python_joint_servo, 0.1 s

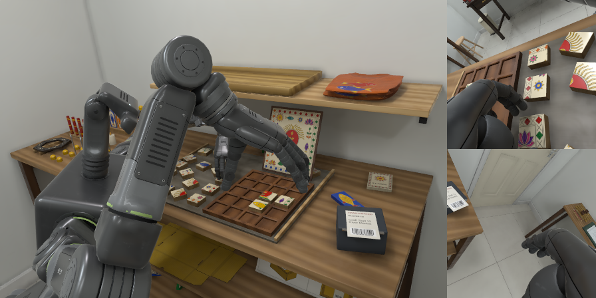R joints 140 47 -63 84 -94 115 -144, 490 -290 1174, 0 0 -100, 100 0 0, 96, tips 15 -12 123, 21 106 124, 4 106 125, -13 107 122, -28 104 102. L joints 120 85 -94 104 129 -90 -74, 392 369 851, 0 0 -100, 11 99 0, 54, tips 15 -12 124, 24 -81 125, 6 -81 125, -10 -40 66, -21 -39 60. Torso joints 125. Base. Camera 454 -778 1450, -4 91 -40, 100 1 -9
right.servo_j([2.443, 0.824, -1.108, 1.471, -1.644, 2.001, -2.516])
right.gripper.move(0.096)
right.move_thumb(0.015, -0.012, 0.123)
right.move_index(0.021, 0.106, 0.124)
right.move_middle(0.004, 0.106, 0.125)
right.move_ring(-0.013, 0.107, 0.122)
right.move_little(-0.028, 0.104, 0.102)
left.servo_j([2.088, 1.490, -1.649, 1.817, 2.260, -1.572, -1.291])
left.gripper.move(0.054)
left.move_thumb(0.015, -0.012, 0.124)
left.move_index(0.024, -0.081, 0.125)
left.move_middle(0.006, -0.081, 0.125)
left.move_ring(-0.010, -0.040, 0.066)
left.move_little(-0.021, -0.039, 0.060)
torso.move(0.125)
base.move(0.000, 0.000, 0.000)

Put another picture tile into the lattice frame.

left.servo_j([2.083, 1.476, -1.648, 1.803, 2.267, -1.594, -1.328])
left.move_middle(0.006, -0.081, 0.126)
